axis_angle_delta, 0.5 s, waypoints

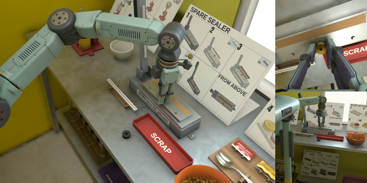R 768 -185 875, 0 0 -100, -26 -97 0, 23. Camera 275 -727 1574, 42 59 -69, 84 -54 5

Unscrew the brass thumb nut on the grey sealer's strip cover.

position: 0.0 0.0 0.1; rotation: 0.00 0.00 1.00 65.1; gripper: 1.9
